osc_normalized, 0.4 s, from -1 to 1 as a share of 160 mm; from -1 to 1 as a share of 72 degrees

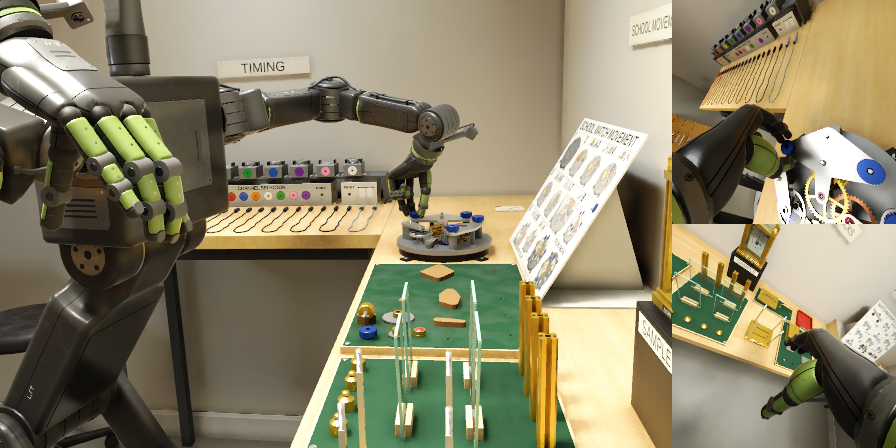R 350 -457 254, 0 0 -100, 100 0 0, 96, tips 15 -12 123, 21 106 124, 4 106 125, -13 107 122, -28 104 102. L 350 495 67, 0 -1 -100, 78 -63 1, 24, tips 15 -28 124, 24 -66 126, 7 -67 126, -10 -41 66, -21 -40 59. Base. Camera 683 -835 344, -36 91 -21, 93 35 -5

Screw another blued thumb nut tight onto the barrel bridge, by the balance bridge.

[-0.003, 0.002, 0.001, 0.000, 0.000, 0.000, -1.00, 0.000, 0.000, 0.000, 0.000, 0.000, 0.000, 0.000, 0.000, 0.000, 0.000, 0.000, 0.000, 0.000, 0.000, 0.000, -0.006, 0.002, -0.003, 0.000, 0.001, -0.005, 0.68, 0.004, -0.021, 0.007, 0.000, 0.026, 0.000, 0.000, 0.034, 0.001, 0.000, 0.000, 0.000, 0.000, 0.000, 0.000, 0.000, 0.000, 0.000]
